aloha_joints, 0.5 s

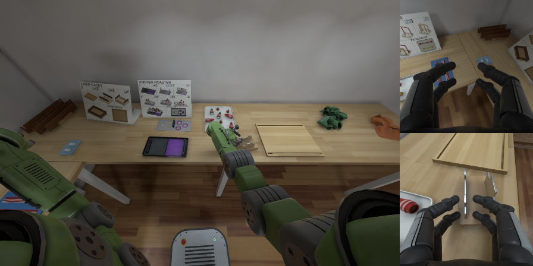R joints -9 35 23 16 101 92 -18, 662 -299 65, 17 -75 -64, -97 -22 0, 24, tips 18 -20 146, 18 20 147, -18 20 147, -18 -20 147. L joints 51 -12 81 64 140 94 -107, 414 683 378, 35 74 -58, 91 -42 0, 40, tips 18 28 147, 18 -28 147, -18 -28 147, -18 28 147. Torso joints 813. Base. Camera 112 -2 796, 65 -3 -76, -5 -100 0
[0.885, -0.213, 1.408, 1.110, 2.448, 1.633, -1.873, 0.31, 0.018, 0.028, 0.147, 0.018, -0.028, 0.147, -0.018, -0.028, 0.147, -0.018, 0.028, 0.147, -0.158, 0.612, 0.407, 0.279, 1.758, 1.607, -0.310, 0.19, 0.018, -0.020, 0.146, 0.018, 0.020, 0.147, -0.018, 0.020, 0.147, -0.018, -0.020, 0.147, 0.813, 0.000, 0.000, 0.000]

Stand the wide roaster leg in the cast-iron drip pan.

[0.885, -0.218, 1.412, 1.108, 2.450, 1.628, -1.870, 0.32, 0.018, 0.028, 0.147, 0.018, -0.028, 0.147, -0.018, -0.028, 0.147, -0.018, 0.028, 0.147, -0.156, 0.640, 0.362, 0.276, 1.765, 1.585, -0.285, 0.16, 0.018, -0.018, 0.146, 0.018, 0.017, 0.147, -0.018, 0.017, 0.147, -0.018, -0.017, 0.147, 0.814, 0.000, 0.000, 0.000]
